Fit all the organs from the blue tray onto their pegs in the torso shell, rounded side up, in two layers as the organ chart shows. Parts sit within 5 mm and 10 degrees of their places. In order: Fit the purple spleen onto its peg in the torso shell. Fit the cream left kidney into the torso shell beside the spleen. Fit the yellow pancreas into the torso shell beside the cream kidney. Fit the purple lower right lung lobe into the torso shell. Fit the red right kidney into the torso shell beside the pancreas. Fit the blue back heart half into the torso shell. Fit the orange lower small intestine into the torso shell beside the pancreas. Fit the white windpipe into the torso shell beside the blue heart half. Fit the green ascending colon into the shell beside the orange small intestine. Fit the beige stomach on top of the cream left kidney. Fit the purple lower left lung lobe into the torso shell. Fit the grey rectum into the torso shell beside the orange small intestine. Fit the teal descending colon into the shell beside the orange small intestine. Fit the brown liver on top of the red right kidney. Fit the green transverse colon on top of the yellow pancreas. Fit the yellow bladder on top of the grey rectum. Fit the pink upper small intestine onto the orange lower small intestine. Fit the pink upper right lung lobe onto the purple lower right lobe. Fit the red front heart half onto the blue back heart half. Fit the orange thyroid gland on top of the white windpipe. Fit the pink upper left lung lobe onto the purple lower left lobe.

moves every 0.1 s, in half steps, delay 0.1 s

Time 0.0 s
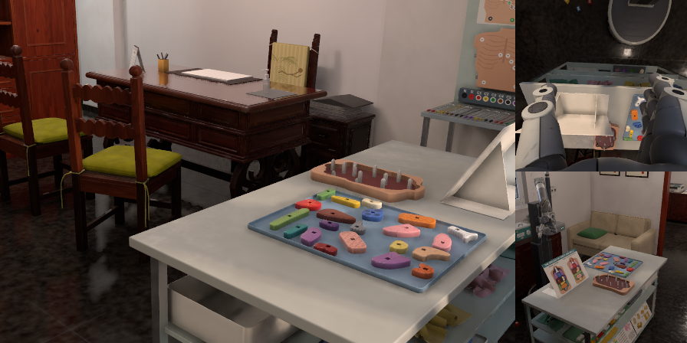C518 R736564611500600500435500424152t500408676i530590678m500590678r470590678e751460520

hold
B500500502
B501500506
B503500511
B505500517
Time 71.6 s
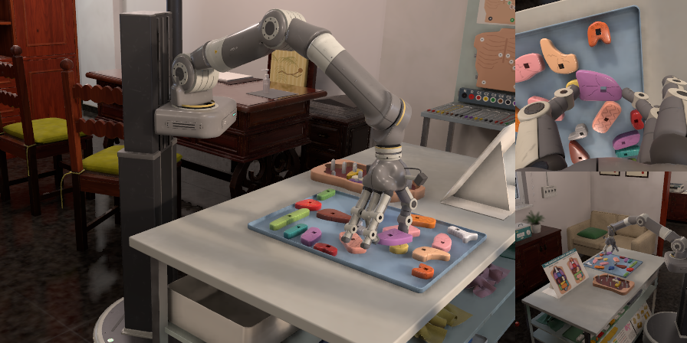C518 R583637571509599488421500439074t500450676i530607670m500547678r470609669e518531646

R531486611500458502500i500494503r500498501
R531498611502458502500
R533500613502458500500i500496502r500498501
R531500613500456500500i500496502r500496502
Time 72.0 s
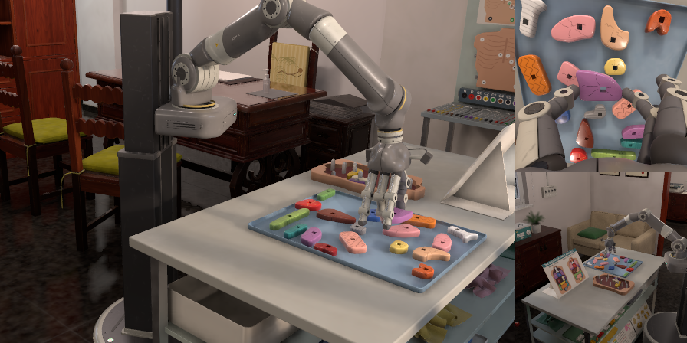C518 R590635595512599492444500417074t500450676i530600674m500547678r470607671e517518657

R531498613500456500500e496470531
R531498611502458502500i500497501r500496502e498478527
R531500611502458502500i500498501r500496502e502482528
R531500611500458500500i500498501r500496502e504484528
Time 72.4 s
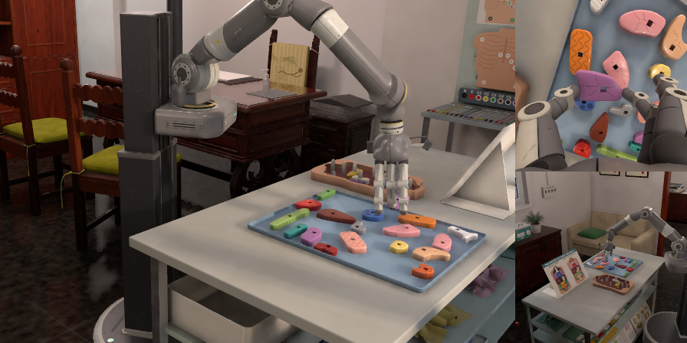C518 R596635620514599496474500403074t500450676i530596676m500547678r470602673e517511664

R531500613500458500500
R531498611502458500500r500497501
R533498611502458500500
R533500611502458500500i500499500r500497501
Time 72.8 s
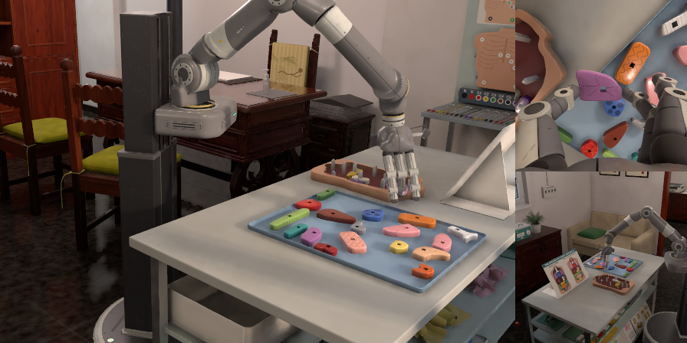C518 R604634645515599500507500400074t500450676i530595676m500547678r470598675e518508671

R531500613502456500500
R531500611500456500500
R531500611500458500500
R533500611500458500500
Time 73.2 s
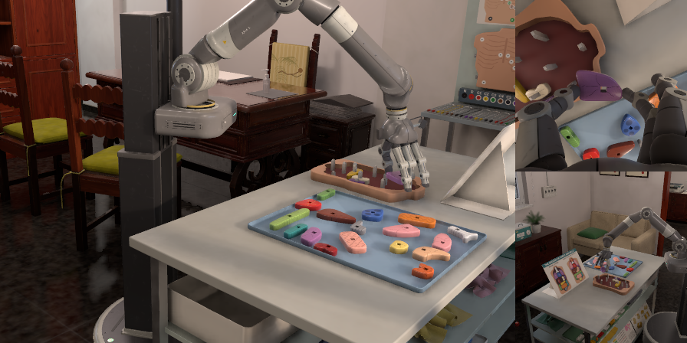C518 R610635670514599505539499408073t500450676i530594677m500547678r470596676e521508677

R531502611500458500500
R530504605502460500500e525520523
R527506593502464500500e525522519
R522504572500472500500e520518517
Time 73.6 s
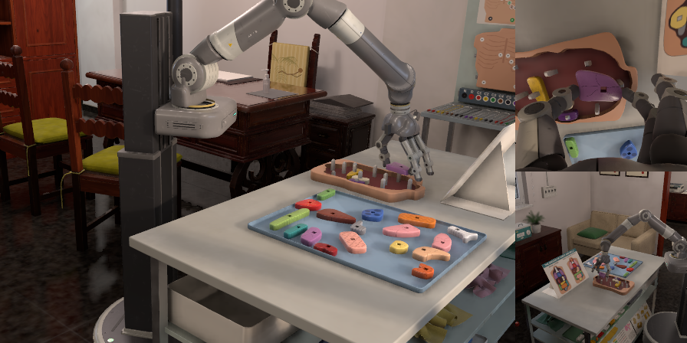C518 R616635691511599509563500422074t500450676i530594676m500547678r470596676e527511684

R515502550500482500500
R508500527
R501500506502498500500
hold
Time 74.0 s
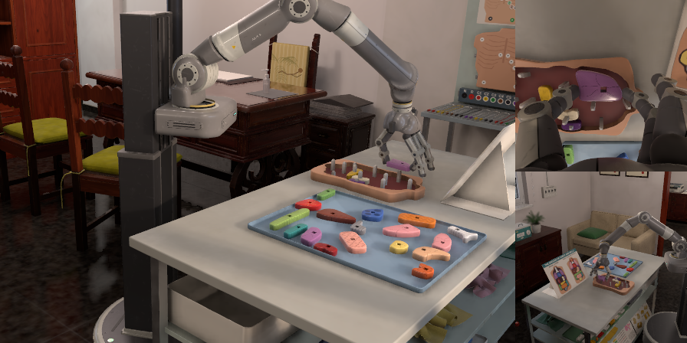C518 R620636703510599510574500433074t500450676i530594676m500547678r470596676e530514687

hold
Ri500507497m500477496r500507497
Ri500509496r500509496
Ri500509496r500509495
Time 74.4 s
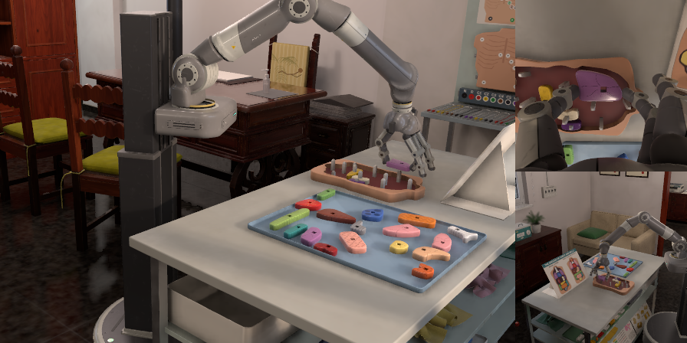C518 R620636703510599511574500433074t500450676i530598675m500547678r470599674e530514687

Ri500508495r500508495
Ri500508495r500508495
R500498500498500500500i500508495r500508495
Ri500508495r500508494
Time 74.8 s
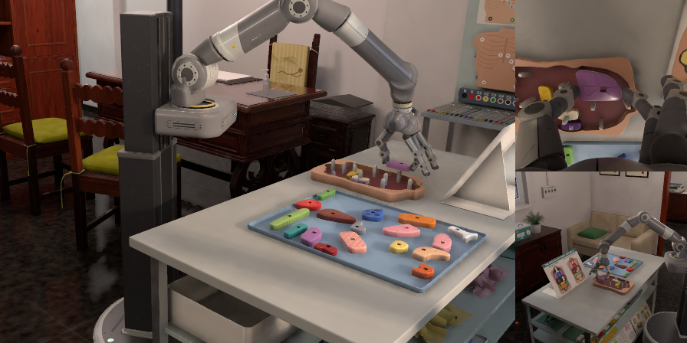C518 R620636703510599511574500433074t500450676i530608669m500547678r470610668e530514687

Ri500508494r500508494
R500500500
hold
R500500500
